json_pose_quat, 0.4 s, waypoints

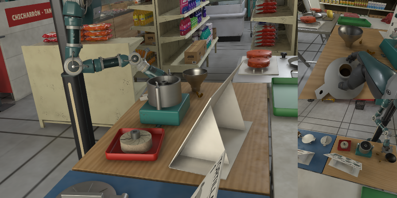R 458 -68 37, 23 44 -87, 88 -48 -1, 77, tips 15 1 124, 24 93 126, 7 93 125, -10 41 65, -21 39 60. Base. Camera 651 -1730 588, -16 92 -36, 99 13 -9
{"arm": {"position": [0.458, -0.068, 0.037], "rotation": [0.135, -0.830, -0.494, -0.222], "gripper": 0.077, "thumb": [0.015, 0.001, 0.124], "index": [0.024, 0.093, 0.126], "middle": [0.007, 0.093, 0.125], "ring": [-0.010, 0.041, 0.065], "little": [-0.021, 0.039, 0.060]}, "base": [0.000, 0.000, 0.000]}

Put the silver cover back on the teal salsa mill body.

{"arm": {"position": [0.458, -0.068, 0.031], "gripper": 0.036, "thumb": [0.015, 0.019, 0.124], "index": [0.024, 0.074, 0.126], "middle": [0.007, 0.073, 0.126], "little": [-0.021, 0.039, 0.059]}}
